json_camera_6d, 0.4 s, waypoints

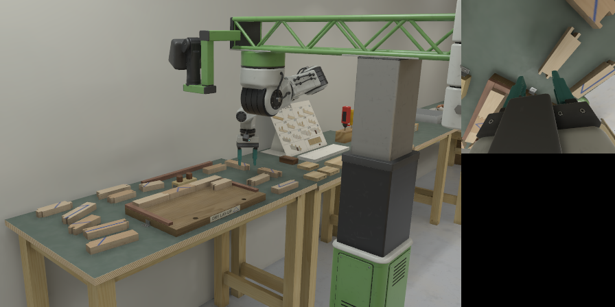R 73 39 2067, -1 97 26, 100 0 6, 56. Base. Camera 677, 1 -97 -26
{"arm": {"position": [0.073, 0.039, 2.067], "rotation": [-0.059, -0.257, 0.965, 0.998, -0.004, 0.060], "gripper": 0.056}, "base": [0.000, 0.000, 0.000]}

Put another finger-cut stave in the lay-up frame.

{"arm": {"position": [0.099, 0.031, 2.095], "rotation": [0.553, -0.209, 0.807, 0.833, 0.154, -0.531], "gripper": 0.056}, "base": [0.000, 0.000, 0.000]}
